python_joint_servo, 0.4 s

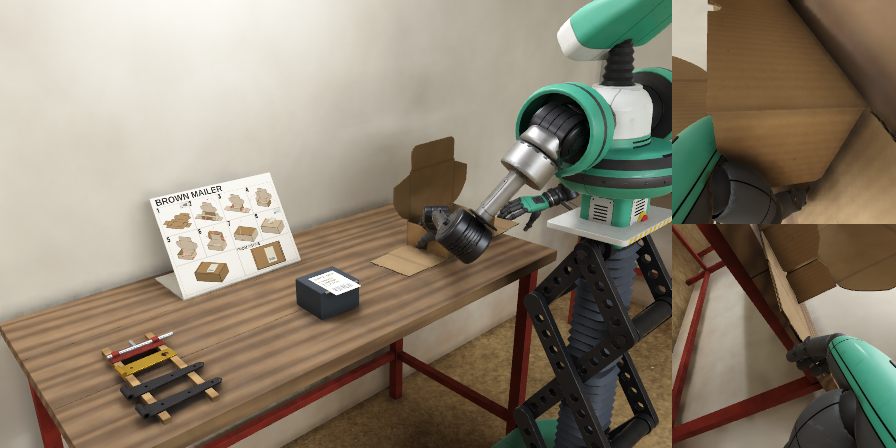R joints 28 45 -37 36 140 -67 -143, 484 -390 814, 52 26 -82, 18 90 40, 96, tips 15 -15 121, 21 109 122, 4 109 124, -13 110 120, -28 107 100. L joints 22 37 -50 96 40 -27 -55, 503 79 872, 68 5 -73, -11 99 -4, 0, tips 18 -34 125, 25 -46 124, 5 -49 123, -12 -51 120, -27 -49 109. Torso joints 381. Base. Camera -637 1364 1559, 72 -60 -34, -64 -76 -3
right.servo_j([0.486, 0.781, -0.650, 0.634, 2.443, -1.165, -2.491])
right.gripper.move(0.096)
right.move_thumb(0.015, -0.015, 0.121)
right.move_index(0.021, 0.109, 0.122)
right.move_middle(0.004, 0.109, 0.124)
right.move_ring(-0.013, 0.110, 0.120)
right.move_little(-0.028, 0.107, 0.100)
left.servo_j([0.381, 0.646, -0.866, 1.676, 0.699, -0.477, -0.968])
left.gripper.move(0.000)
left.move_thumb(0.018, -0.034, 0.125)
left.move_index(0.025, -0.046, 0.124)
left.move_middle(0.005, -0.049, 0.123)
left.move_ring(-0.012, -0.051, 0.120)
left.move_little(-0.027, -0.049, 0.109)
torso.move(0.381)
base.move(0.000, 0.000, 0.000)

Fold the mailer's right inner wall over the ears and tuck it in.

right.servo_j([0.474, 0.780, -0.650, 0.668, 2.438, -1.137, -2.476])
right.move_thumb(0.015, -0.015, 0.122)
right.move_middle(0.004, 0.109, 0.123)
left.servo_j([0.379, 0.641, -0.883, 1.625, 0.699, -0.439, -0.997])
left.move_thumb(0.018, -0.058, 0.115)
left.move_index(0.020, -0.037, 0.120)
left.move_middle(0.005, -0.048, 0.122)
left.move_little(-0.027, -0.048, 0.109)
